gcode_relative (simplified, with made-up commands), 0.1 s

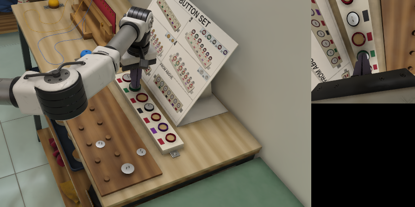R 737 240 46, 1 1 -100, -90 -44 -1, 1. Camera 716 -663 774, 8 74 -67, 100 -2 10

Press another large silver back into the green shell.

G91 G1 X0.1 Y0.0 Z-2.1 A0.0 B0.0 C0.0 S12.4
